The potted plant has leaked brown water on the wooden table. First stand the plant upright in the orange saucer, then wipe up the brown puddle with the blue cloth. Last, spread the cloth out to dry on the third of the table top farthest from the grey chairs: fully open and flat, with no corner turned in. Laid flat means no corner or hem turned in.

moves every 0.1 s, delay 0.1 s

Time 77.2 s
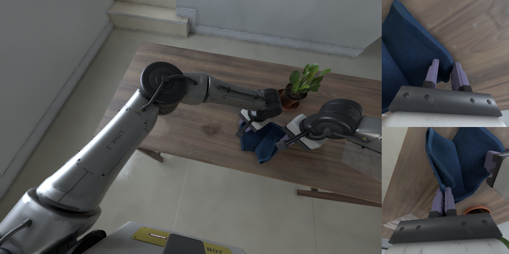C568 R589619284500600500439500579004e641549226 L563639306500600500442500581030e485568301

L500500500500500500490
L500500500500500500490
L500500500500500500490
L500500500500500500490
L500500500500500500492
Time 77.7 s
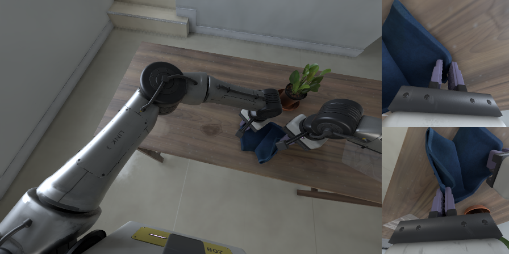C569 R589619284500600500439500579004e641549226 L563639306500600500442500581012e485568301

L500500500500500500495
L500500500500500500495
L500500500500500500495
hold
hold
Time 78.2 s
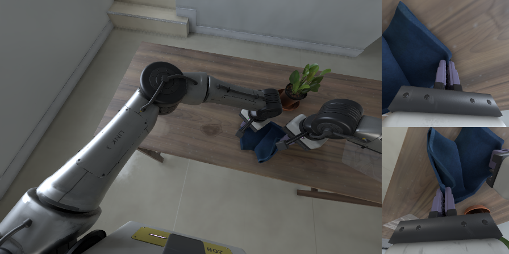C568 R589619284500600500439500579004e641549226 L563639306500600500442500581005e485568301

hold
L500500500500500500490
hold
hold
hold
